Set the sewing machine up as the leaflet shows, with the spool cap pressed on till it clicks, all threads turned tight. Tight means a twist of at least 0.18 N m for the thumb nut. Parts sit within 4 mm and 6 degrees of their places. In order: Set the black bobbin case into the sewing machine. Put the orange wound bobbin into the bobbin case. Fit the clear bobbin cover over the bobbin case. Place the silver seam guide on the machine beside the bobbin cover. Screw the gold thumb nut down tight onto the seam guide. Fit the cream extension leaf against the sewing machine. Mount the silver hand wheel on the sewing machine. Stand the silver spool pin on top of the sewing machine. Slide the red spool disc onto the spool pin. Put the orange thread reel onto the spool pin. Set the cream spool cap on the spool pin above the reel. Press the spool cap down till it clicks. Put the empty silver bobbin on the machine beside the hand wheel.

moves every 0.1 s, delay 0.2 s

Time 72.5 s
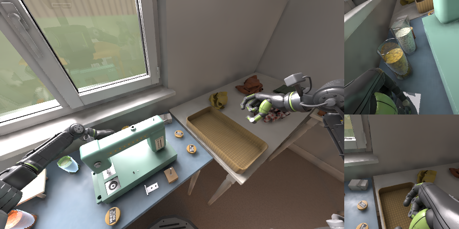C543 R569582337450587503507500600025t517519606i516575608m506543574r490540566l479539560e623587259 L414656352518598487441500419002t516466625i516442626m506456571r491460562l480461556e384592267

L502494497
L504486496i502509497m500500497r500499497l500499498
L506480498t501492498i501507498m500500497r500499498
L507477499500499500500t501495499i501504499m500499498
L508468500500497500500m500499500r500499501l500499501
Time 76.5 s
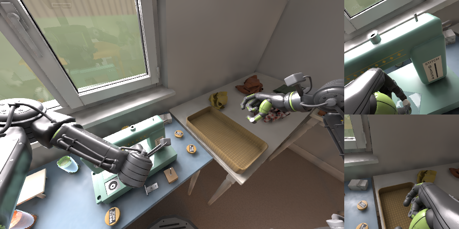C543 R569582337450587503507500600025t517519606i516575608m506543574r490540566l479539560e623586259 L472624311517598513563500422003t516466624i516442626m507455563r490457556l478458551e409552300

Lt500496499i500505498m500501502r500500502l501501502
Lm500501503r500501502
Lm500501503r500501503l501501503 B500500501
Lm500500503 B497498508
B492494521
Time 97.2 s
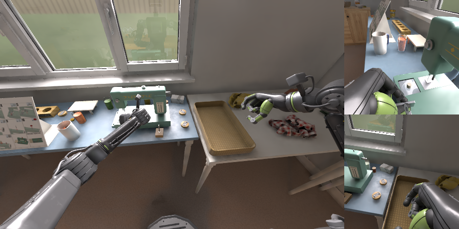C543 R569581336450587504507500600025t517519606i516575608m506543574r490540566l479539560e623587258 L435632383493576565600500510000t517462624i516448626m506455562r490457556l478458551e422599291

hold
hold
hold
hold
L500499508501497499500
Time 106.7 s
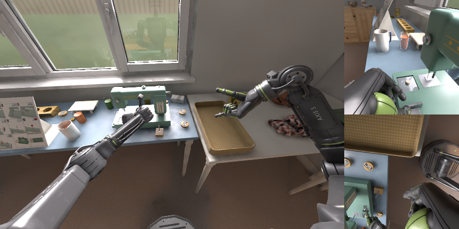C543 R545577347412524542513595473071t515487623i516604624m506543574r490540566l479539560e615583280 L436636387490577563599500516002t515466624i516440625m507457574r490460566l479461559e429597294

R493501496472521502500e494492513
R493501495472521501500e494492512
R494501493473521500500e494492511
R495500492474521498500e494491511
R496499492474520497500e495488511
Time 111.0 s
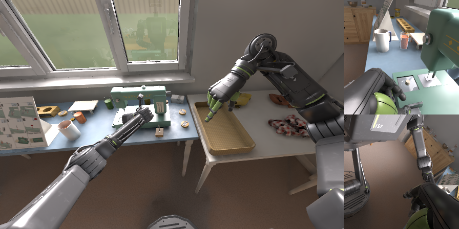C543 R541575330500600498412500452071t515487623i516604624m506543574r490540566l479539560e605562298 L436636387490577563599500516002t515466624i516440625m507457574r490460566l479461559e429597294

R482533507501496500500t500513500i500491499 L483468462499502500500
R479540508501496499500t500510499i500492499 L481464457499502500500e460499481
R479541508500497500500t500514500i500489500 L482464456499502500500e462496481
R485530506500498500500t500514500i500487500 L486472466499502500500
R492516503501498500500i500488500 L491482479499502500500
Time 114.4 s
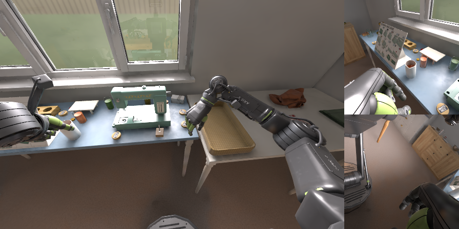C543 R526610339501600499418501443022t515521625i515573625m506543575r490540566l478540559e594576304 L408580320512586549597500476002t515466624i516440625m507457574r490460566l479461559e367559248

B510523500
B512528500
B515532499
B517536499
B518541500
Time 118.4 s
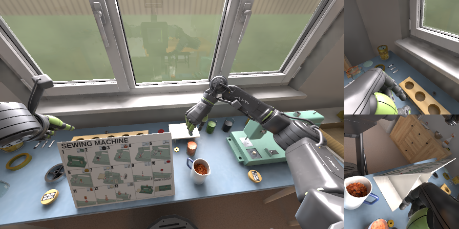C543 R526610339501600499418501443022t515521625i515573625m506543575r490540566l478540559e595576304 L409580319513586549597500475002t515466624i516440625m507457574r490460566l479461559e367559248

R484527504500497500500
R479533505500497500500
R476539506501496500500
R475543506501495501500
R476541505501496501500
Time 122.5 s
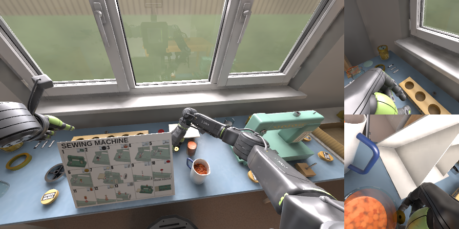C543 R506656344501600501426501433010t515530624i515566625m506543566r490541558l479541553e568594308 L408580319513586549597500476002t515466624i516440625m507457574r490460566l479461559e367559248

R502471495500502500500
R502463491500505500500m500501499r500501499
R504456480500512500500
R506452470499518500500
R513455468499521500500
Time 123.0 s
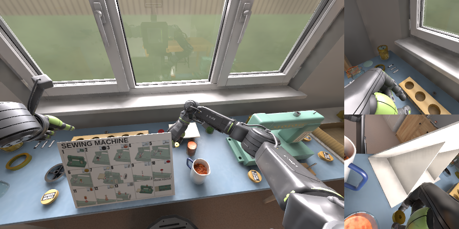C543 R506640341501600501422501438010t515530624i515566626m506544563r490542556l478542551e575589308 L408580319513586549597500475002t515466624i516440625m507457574r490460566l479461559e367559248

R520461471500521500500
R532472477500521500500
R543482483499521501500
R554492489499521501500
R560497493499521500500
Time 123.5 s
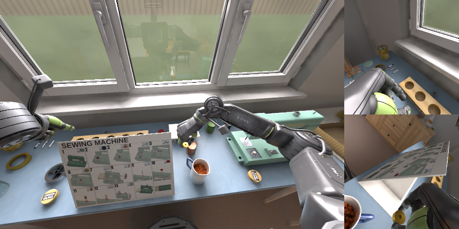C543 R517620327501600501404501472010t515530624i515566626m506545563r490542556l478542551e599582299 L408580320513586549597500475002t515466624i516440625m507457574r490460566l479461559e367559248

R562499494499521500500
R562499494500521500500
R563499494500521500500
R562499495500521499500 L500499499
R562499495500521499500
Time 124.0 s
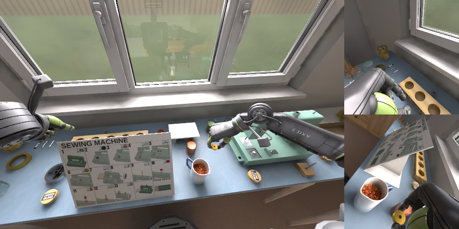C543 R550619323500600500401500513010t515530624i515566626m506545563r490542556l478542551e624571272 L408580320513586549597500475002t515466624i516440625m507457574r490460566l479461559e367559248

R562499495500521499500
R562499495500521500500
R562498495500521500500
R561498494500521499500
R561499495500521499500e497482475
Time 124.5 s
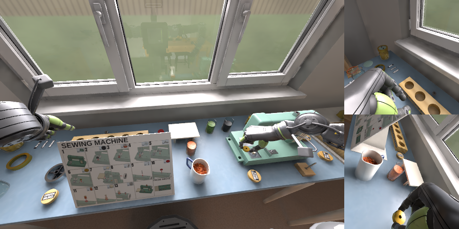C543 R585619321500600500414501552010t515530624i515566626m506545563r490542556l478542551e631549246 L408580320512586549597500476002t515466624i516440625m507457574r490460566l479461559e367559248

R562499495500521500500
R561499496500521500500
R558502498500521499500
R551505503500521500500
R541511510500521500500
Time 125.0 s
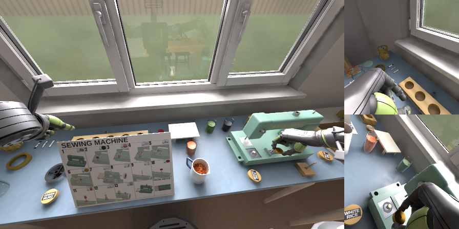C543 R619618318501600500442501581010t515530624i515566626m506545563r490542556l478542551e630539233 L408580320512586549597500475002t515466624i516440625m507457574r490460566l479461559e366559249

R530517517500521499500
R518523524500519499500
R509525528500517500500
R502522526500514500500
R497516520500510499500
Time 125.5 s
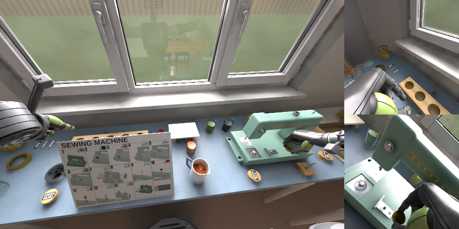C543 R638628326501600499476501597010t515530624i515566626m506545563r490542556l478542551e630541239 L408580320512586549597500476002t515466624i516440625m507457574r490460566l479461559e366559249

R496508510501505499500
hold
hold
R499498499
hold
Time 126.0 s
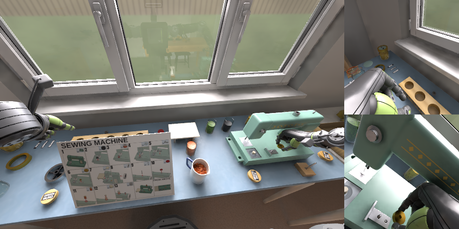C543 R638634333501600500489501599010t515530624i515566626m506545563r490542556l478542551e631547246 L408580320512586549597500476002t515466624i516440625m507457574r490460566l479461559e366559248

hold
R498499500
R497499500
hold
R499498500
R499498500
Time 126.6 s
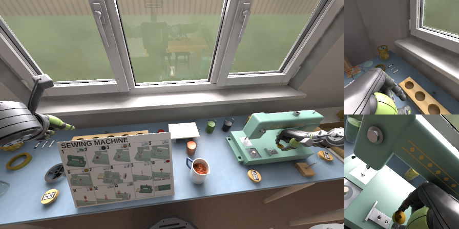C543 R637634333501600500489501599010t515530624i515566626m506545563r490542556l478542551e631547246 L408580320512586549597500476002t515466624i516440625m507457574r490460566l479461559e366559248

hold
R495499498
R486500493500500499500e500496496
R481502490500500498500
R481502491
R487503494500500499500t501514496i502485495r499501499
R495504499
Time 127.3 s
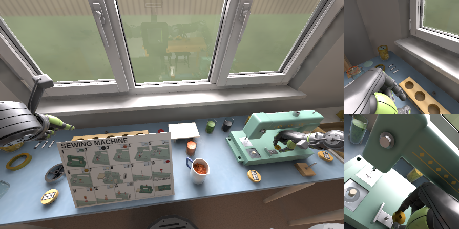C543 R632635331503600500489500599010t515530624i515566626m506545563r490542556l478542551e631545245 L408580320512586549597500476002t515466624i516440625m507457574r490460566l479461559e366559248

R500505502
hold
hold
hold
hold
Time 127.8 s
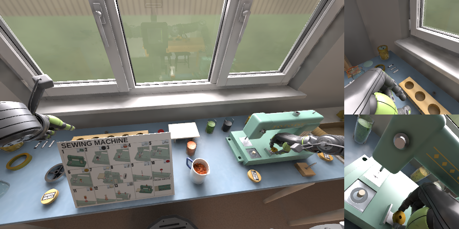C543 R629637330503600500488500599010t514530624i515565625m506545563r490543556l478542551e631545246 L408580320512586549597500475002t515466624i516440625m507457574r490460566l479461559e366559248

hold
R500500500
R500501501
R500501501
R500501501
R500501501
R500501500
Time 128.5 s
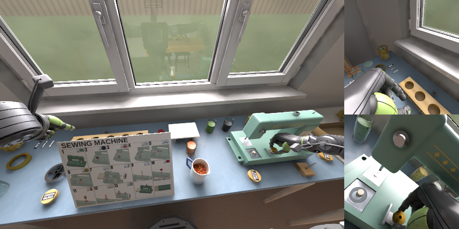C543 R630638331503600500489500599010t514530624i515565625m506545563r490543556l478542551e631545246 L408580320512586549597500476002t515466624i516440625m507457574r490460566l479461559e366559248

R500500500
R500500499
R500501499
R500501499
hold
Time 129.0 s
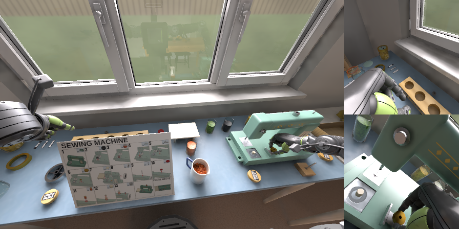C543 R630639331503600500489500599010t514530624i515565625m506545563r490543556l478542551e631546247 L408580320512586549597500476002t515466624i516440625m507457574r490460566l479461559e366559248

R499499500t503515496
hold
hold
R499501499
R499503499
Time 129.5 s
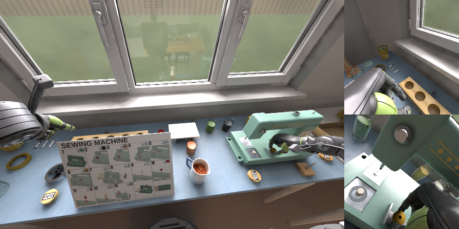C543 R630640331503600500489500599010t515530624i515565625m506545563r490543556l478542551e631547247 L408580320512586549597500476002t515466624i516440625m507457574r490460566l479461559e366559248

hold
hold
hold
R499498499
hold
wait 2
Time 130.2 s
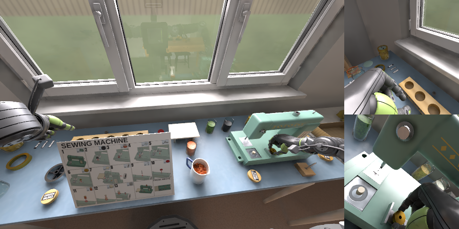C543 R630641331503600500489500599010t515530624i515565625m506545563r490543556l478542551e631547247 L408580320512586549597500476002t515466624i516440625m507457574r490460566l479461559e366559248

Re499495505
Re498490507
hold
Re498492506
Re497489509
R498499500
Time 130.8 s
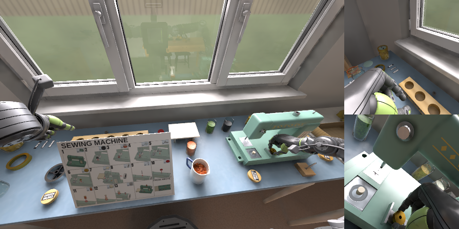C543 R630641331503600500489501599010t515530624i515565625m506545563r490543556l478542551e630545249 L408580320512586549597500476002t515466624i516440625m507457574r490460566l479461559e366559248

Re498494506
hold
Re498494505
Re497492507
hold
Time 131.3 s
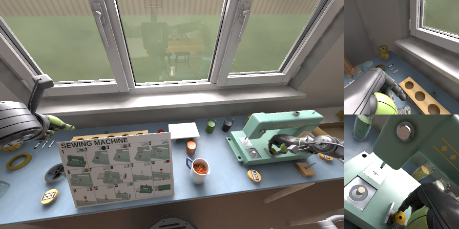C543 R630641331503600500489500599010t515529624i515565625m506545563r490543556l478542551e629541253 L408580320512586549597500476002t515466624i516440625m507457574r490460566l479461559e366559248

Re498495504
hold
Re498495504
R498499500
hold
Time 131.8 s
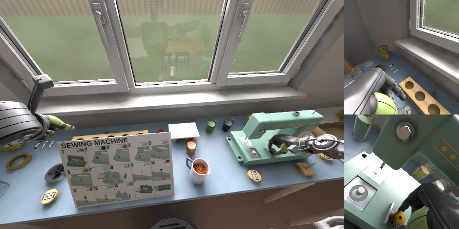C543 R630641331504600500489500599010t515529624i515565625m506545563r490543556l478542551e628538256 L408580320512586549597500476002t515466624i516440625m507457574r490460566l479461559e366559248

Re499498502
Re498496504
hold
R497498500e498496504
R497499500500512500500
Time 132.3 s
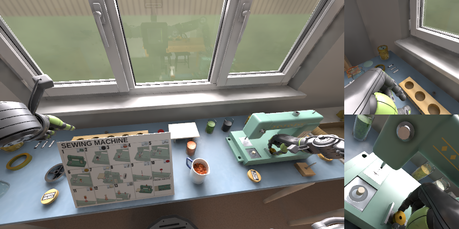C543 R631641331504600500489501599010t515529625i515565625m506545563r490543556l478542551e627537258 L408580320512586549597500476002t515466624i516440625m507457574r490460566l479461559e366559248

R498499500500526500500
R498498500500533500500
R498499501500535500500
R498499500500524500500
R498499499500510500500t506515496
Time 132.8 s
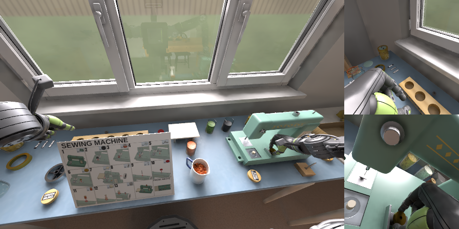C543 R631641331504600499527500596010t513530624i515565625m506545563r490543556l478542551e623530265 L408580320512586549597500476002t515466624i516440625m507457574r490460566l479461559e366559248

hold
R498499499
Rt506513497i502488497
Rt502505499i501495499
Rt500499500i500501500
Rt499497500i500502500
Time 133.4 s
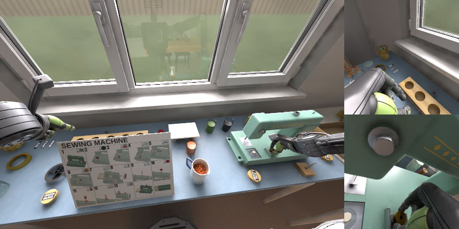C543 R631641331504600498541500591010t513530624i515565625m506545563r490543556l478542551e620527271 L408580320512586549597500476002t515466624i516440625m507457574r490460566l479461559e366559248

Rt500495500i500504500
Rt501491500i500508500m500499504r500499504l500498502
Ri500508500m500500506l501498503
Rt502495500i500503500m500500507r500498507l501498506
R500499499501499500500t503496500m500500506
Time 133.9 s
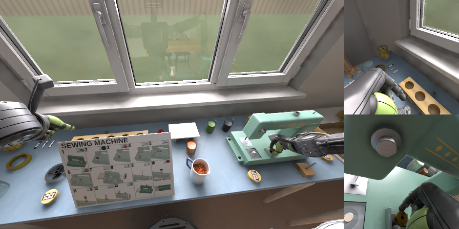C543 R630641331504600498541500591017t513525624i515570625m506544564r490542556l478541552e620527271 L408580320512586549597500476002t515466624i516440625m507457574r490460566l479461559e367559248

R498498498501490501500m500499505r500500504
R495496496500478502500t503497500r500500502l500500502
R495496495501473502500t503497500m500500502r500500502l500500502
R496496496501473502500
R498499496500481501500t499501500r500500502
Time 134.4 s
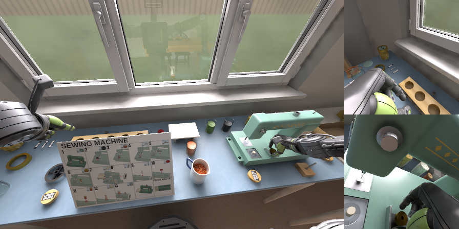C543 R629640331502600499526501597023t515520624i515574625m506543573r490541564l479539558e623529266 L408580320512586549597500475002t515466624i516440625m507457574r490460566l479461559e367559248

R501501496
R504501496
R507500496
R509499496
R510499495
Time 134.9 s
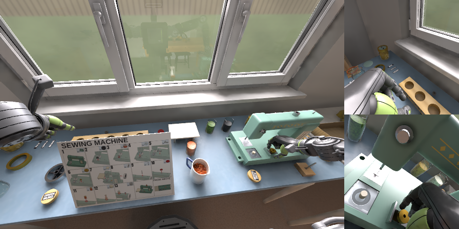C543 R629641329501600499498501600024t515520624i515574625m506543574r490541566l478539559e627534258 L408580320512586549597500476002t515466624i516440625m507457574r490460566l479461559e366559248

R509499494i500497500
R507499492i500495499
R504499489i500493499
R501499488i500492499
R496499488i501490499
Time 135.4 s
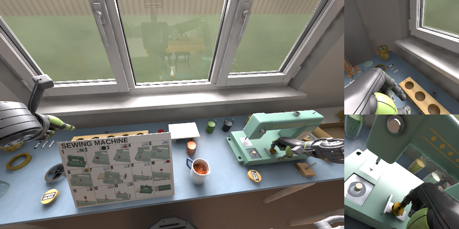C543 R634641327501600499499501600026t515520624i515579626m506544574r490541566l478539559e628535254 L408580320512586549597500476002t515466624i516440625m507457574r490460566l479461559e366559248

R492499489i502489499
R488499490i503488499
R486498492500499501500
R483495491
R480490490i503490499
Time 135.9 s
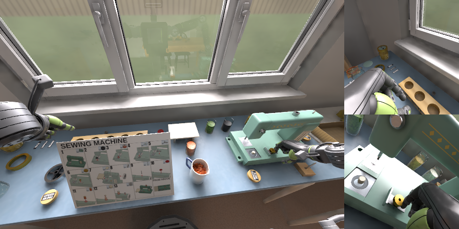C543 R633641322502600500500500600025t515520624i513577625m506544574r490541566l478539559e627534251 L408580320512586549597500475002t515466624i516440625m507457574r490460566l479461559e366559248

R492485497i501499500
R502486505i499504501
R503492518i499506501
R498497529
R495504524
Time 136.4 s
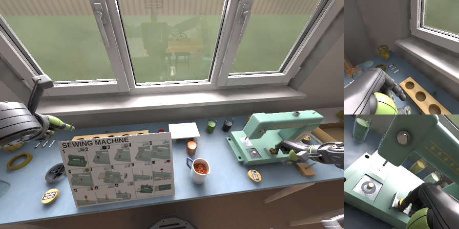C543 R630636321501600500499500600020t515520624i516568625m506543574r490541566l478539559e627530249 L408580320513586549597500476002t515466624i516440625m507457574r490460566l479461559e367559249

R494510512
R496511502
R500509497
R505505495
R508501495
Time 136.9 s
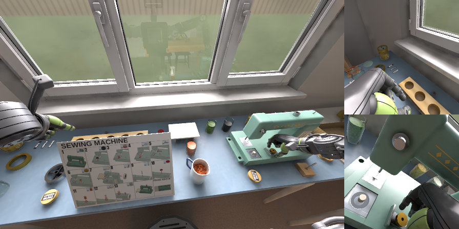C543 R628639330500600499499501600023t515520624i515572625m506544574r490541566l478539559e626532258 L408580320512586549597500476002t515466624i516440625m507457574r490460566l479461559e367559248

R508499496
R510499496i499499500
R510499493
R507499491i499496499
R504499489i500494499
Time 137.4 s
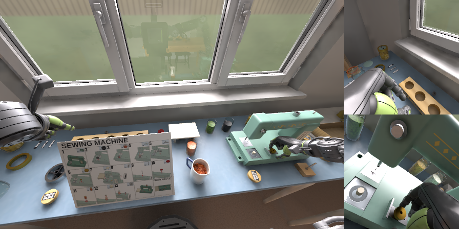C543 R632641328500600500499500600025t515520624i515576626m506544574r490541566l478539559e628535256 L408580320512586549597500475002t515466624i516440625m507457574r490460566l479461559e367559248

R501499488i500493499
R496500488i501491499
R492499488i502490499
R489499490i502488499
R486499492i502489499
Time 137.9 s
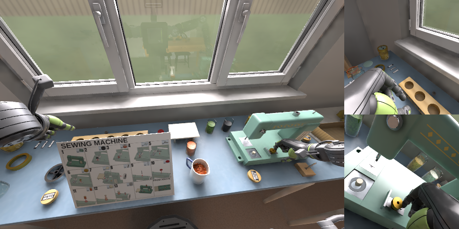C543 R634641324501600500499500600026t515520624i513579625m506544574r490541566l478539559e628535252 L408580320512586549597500476002t515466624i516440625m507457574r490460566l479461559e366559248

R482495492i503490499
R482490491
R494487497i501502500
R502488504i499505501
R503491517i499506501
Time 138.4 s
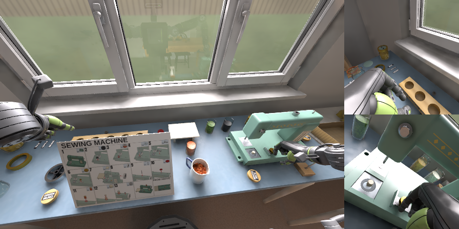C543 R629639320501600500499500600020t515520624i516567624m506543574r490541566l478539559e627532249 L408580320512586549597500476002t515466624i516440625m507457574r490460566l479461559e366559248

R498496528
R494504524
R493510512
R497511502
R501509497
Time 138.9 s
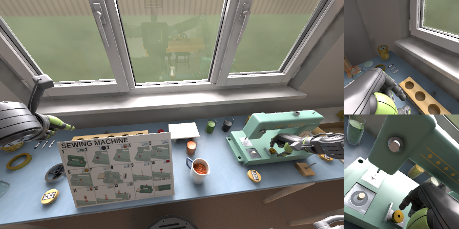C543 R629636329500600499499501600023t515520624i515573625m506544574r490541566l478539559e625530257 L408580320512586549597500476002t515466624i516440625m507457574r490460566l479461559e366559248

R505505495
R508501495
R508499496
R509499496i499499500
R509499493i499497500
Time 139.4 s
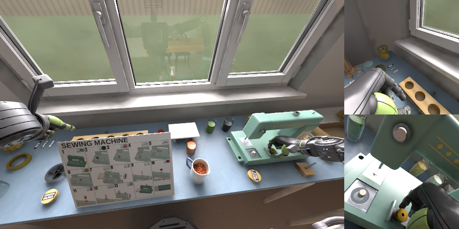C543 R630641329500600499499501600024t515520624i516574625m506544574r490541566l478539559e627534257 L408580320512586549597500475002t515466624i516440625m507457574r490460566l479461559e366559248

R508499491
R505500489i500494499
R501500488i500492499
R496499488i501491499
R492499488i502490499
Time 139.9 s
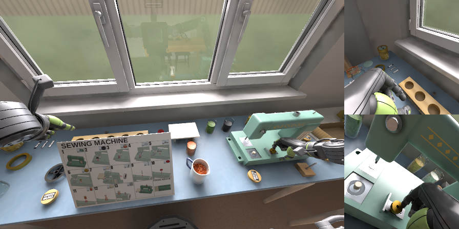C543 R634641326501600500499500600026t515520624i514578626m506544574r490541566l478539559e628535253 L408580320512586549597500475002t515466624i516440625m507457574r490460566l479461559e366559248

R488499490i502489499
R484499492
R482496492i502491499
R485490491
R495487497i500503500
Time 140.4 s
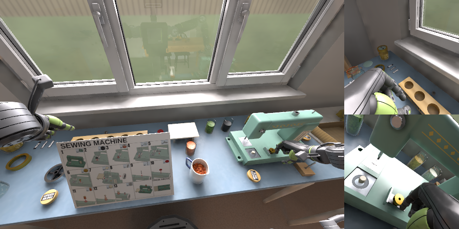C543 R632641322501600500500500600021t515520624i515568625m507543574r490541566l478539559e627534250 L408580320512586549597500475002t515466624i516440625m507457574r490460566l479461559e366559248

R503488505i500505501
R503491517i499506501
R497496528
R494504524
R493510512i500501500
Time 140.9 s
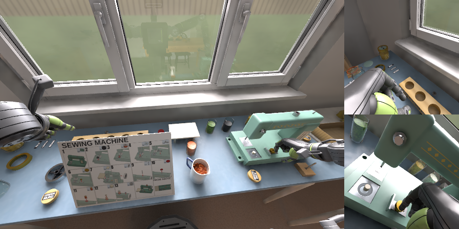C543 R630635323500600500499500600022t515520624i515571625m506544574r490541566l478539559e626529252 L408580320512586549597500476002t515466624i516440625m507457574r490460566l479461559e367559249

R497511502
R501509497
R505505495
R508501495
R508499496
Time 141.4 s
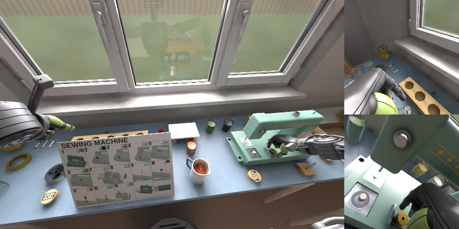C543 R629640330500600499499501600023t515520624i515573625m506544574r490541566l478539559e626533258 L408580320512586549597500475002t515466624i516440625m507457574r490460566l479461559e367559248

R509499495
R509499493i500497499
R507499491i500495499
R504500493
Ri500492499
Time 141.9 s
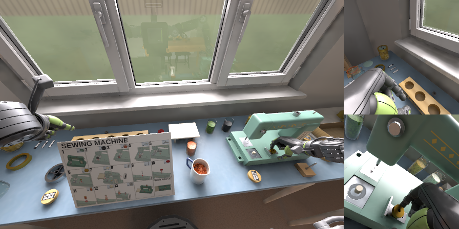C543 R633640327500600500499500600025t515520624i515578626m506544574r490541566l478539559e628535255 L408580320512586549597500475002t515466624i516440625m507457574r490460566l479461559e367559248

R499499497i501491499
Ri501490500
hold
R498499497i502490499
R498499493i502490499
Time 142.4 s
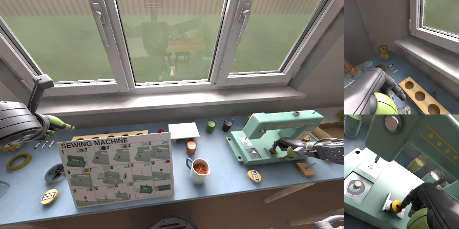C543 R634641326501600500499500600025t515520624i514577625m506544574r490541566l478539559e628535254 L408580320512586549597500476002t515466624i516440625m507457574r490460566l479461559e366559248

R497499489i502490499
R494499488i502490499
R491500488i502489498
R487499491
R485498494i502496499
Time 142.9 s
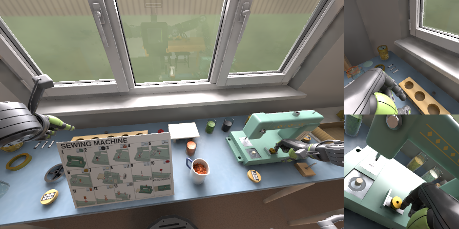C543 R634641324501600500500500600023t515520624i514573626m506543574r490541566l478539559e627534252 L408580320512586549597500475002t515466624i516440625m507457574r490460566l479461559e366559248

R488495494i501502501
R493491492i500506501
R498487497i499507501
R502487505i499506501
R501491518
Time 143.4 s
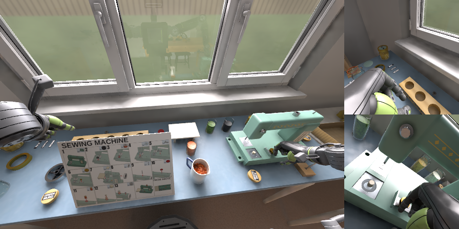C543 R630639320501600500499500600020t515520624i516567625m506544574r490541566l478539559e628532249 L408580320512586549597500476002t515466624i516440625m507457574r490460566l479461559e367559248

R496497528i499502500
R494504523
R494510511
R497511502
R502509497
